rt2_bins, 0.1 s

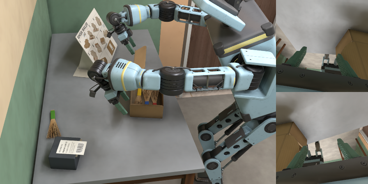R 564 -266 173, -53 4 -85, -2 -100 -4, 85. L 574 252 175, -53 -1 -85, -2 -100 3, 85. Base. Camera 500 1335 1062, 1 -80 -60, -100 -4 2

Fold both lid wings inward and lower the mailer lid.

0 128 128 128 128 128 128 58 128 128 128 128 128 128 58 128 128 128
